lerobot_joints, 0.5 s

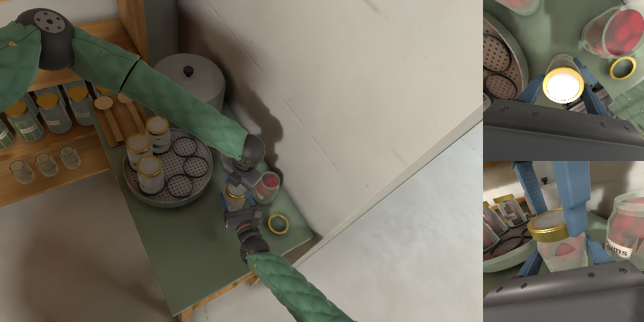R joints 72 35 -119 92 -82 -30 -23, 817 -8 881, 58 80 -17, 81 -59 0, 76. L joints 89 20 -114 86 89 -65 -113, 818 -9 938, 0 0 -100, 1 -100 0, 72. Torso joints 839. Base. Camera 374 -191 1811, 51 22 -83, 61 -78 16
{"right_j1.pos": 72.5, "right_j2.pos": 34.8, "right_j3.pos": -118.6, "right_j4.pos": 92.2, "right_j5.pos": -81.9, "right_j6.pos": -30.0, "right_j7.pos": -22.6, "right_grip.pos": 69, "left_j1.pos": 88.6, "left_j2.pos": 20.0, "left_j3.pos": -113.8, "left_j4.pos": 86.3, "left_j5.pos": 89.5, "left_j6.pos": -65.0, "left_j7.pos": -112.8, "left_grip.pos": 65, "t1.pos": 839.2, "forward.pos": 0.0, "left.pos": 0.0, "turn_left.pos": 0.0}

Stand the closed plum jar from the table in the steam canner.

{"right_j1.pos": 72.4, "right_j2.pos": 34.8, "right_j3.pos": -118.5, "right_j4.pos": 92.2, "right_j5.pos": -81.8, "right_j6.pos": -29.8, "right_j7.pos": -22.7, "right_grip.pos": 60, "left_j1.pos": 88.3, "left_j2.pos": 20.1, "left_j3.pos": -113.6, "left_j4.pos": 86.3, "left_j5.pos": 89.5, "left_j6.pos": -65.7, "left_j7.pos": -148.2, "left_grip.pos": 56, "t1.pos": 839.5, "forward.pos": -0.1, "left.pos": 0.0, "turn_left.pos": 0.0}
